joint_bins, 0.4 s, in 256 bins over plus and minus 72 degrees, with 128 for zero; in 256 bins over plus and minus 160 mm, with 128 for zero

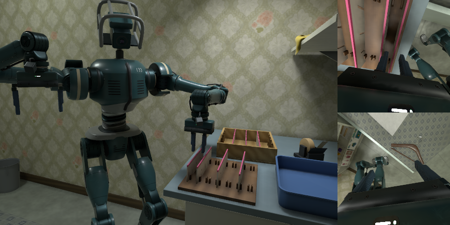R joints 159 86 -134 125 -72 107 -140, 307 -370 1049, 0 0 -100, 0 -100 0, 110. L joints 73 42 -78 104 -101 94 7, 449 175 870, -1 1 -100, -80 -60 1, 30. Torso joints 356. Base. Camera 1161 -403 1180, -84 51 -18, 52 86 2

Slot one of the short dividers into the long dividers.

128 128 128 128 128 128 128 255 125 128 126 127 125 124 127 69 128 128 128 128
